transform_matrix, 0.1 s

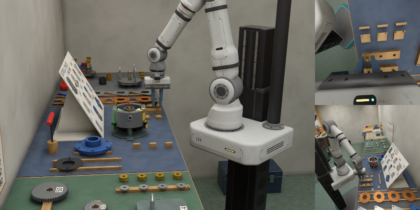R 151 -305 43, 1 1 -100, 77 -64 0, 20. Base. Camera 1477 1013 611, -68 -67 -29, -71 71 1
matrix: 0.635 0.772 0.006 0.151 0.772 -0.635 0.006 -0.305 0.008 0.001 -1.000 0.043; gripper: 0.020
base: 0.000 0.000 0.000

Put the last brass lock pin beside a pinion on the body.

matrix: 0.636 0.772 0.006 0.150 0.772 -0.636 0.003 -0.305 0.006 0.002 -1.000 0.040
